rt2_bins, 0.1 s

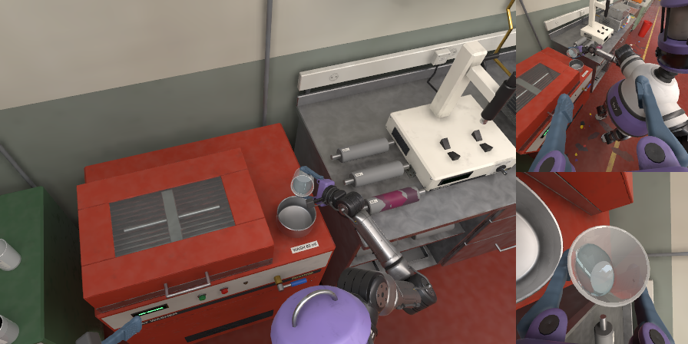R 342 -632 136, 87 -29 -39, 17 -58 79, 81. L 356 78 592, -37 -80 -47, -90 18 40, 100. Camera 144 120 1314, 25 -50 -83, -88 -47 2

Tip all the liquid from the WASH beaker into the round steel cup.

0 127 130 129 114 124 128 64 128 128 128 128 128 128 0
